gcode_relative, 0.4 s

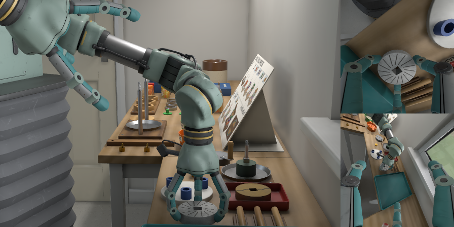R 455 -128 1199, 27 82 -51, 96 -27 8, 142, tips 0 -82 147, 71 41 147, -71 41 147. L 503 134 855, -1 0 -100, -39 92 0, 78, tips 0 46 146, 41 -23 146, -41 -24 146. Base. Camera 881 -715 1277, -45 87 -22, 89 46 -1

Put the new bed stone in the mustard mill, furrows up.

T2 G91 G1 X1.6 Y56.2 Z38.4 A0.2 B-0.1 C-0.8 S62.0
T2 M100 (thumb) 0.0 -3.2 -1.0
T2 M100 (index) -4.3 2.1 -2.1
T2 M100 (middle) 4.3 2.5 -2.1
